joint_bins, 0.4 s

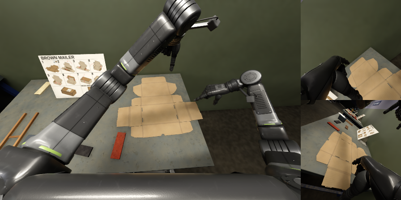R joints 27 46 -7 88 90 -96 -67, 432 -332 123, 2 10 -99, 16 98 11, 72, tips 15 -12 123, 15 106 124, 6 43 74, -10 40 66, -22 39 60. L joints 78 -11 -47 82 23 -115 54, 507 -94 349, 0 0 -100, -100 0 0, 72, tips 15 12 123, 15 -105 124, 6 -44 75, -10 -40 66, -21 -39 59. Torso joints 314. Base. Head 0 52. Camera 80 -3 616, 59 0 -80, 0 -100 0

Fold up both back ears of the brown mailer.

127 125 126 123 125 131 123 156 128 136 129 128 120 129 128 128 128 128 128 128 128 128 128 113 172 110 176 163 148 127 147 128 120 129 128 141 127 128 128 128 128 128 128 128 128 128 128 128 128 128 128 128
